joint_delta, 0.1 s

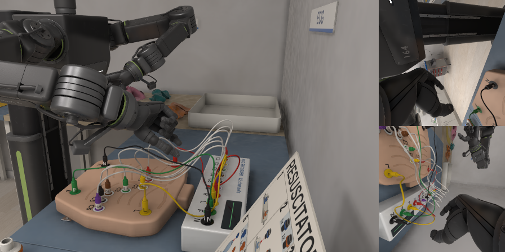R joints 39 85 -45 87 145 -56 -138, 519 -421 220, 76 15 -63, -16 99 4, 23, tips 13 15 104, 13 64 105, 6 37 63, -9 34 55, -18 32 50. L joints 104 15 -112 122 -22 28 36, 238 -135 215, 1 -77 -64, 100 0 2, 23, tips 13 -15 105, 12 -64 105, 5 -36 62, -9 -34 54, -18 -33 48. Torso joints 730. Base. Camera 661 -945 431, -20 93 -30, 98 22 0

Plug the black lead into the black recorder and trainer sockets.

R477575492546584507456501t500500500i500501500m500500500r500500499l500500500 L523504526501518518518501t500500500i500500500m500500500r500500501l500500500 B500500500
